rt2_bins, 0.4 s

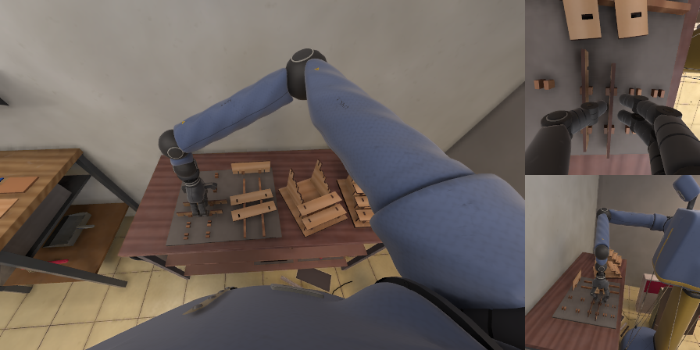R 530 240 72, -7 0 -100, -100 -2 7, 18, tips 0 -21 176, 15 20 178, -15 20 178. Camera 133 -5 788, 62 -3 -78, -5 -100 0

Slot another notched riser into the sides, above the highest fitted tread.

0 128 128 115 128 128 128 225 128 128 128 128 128 128 128 128 128
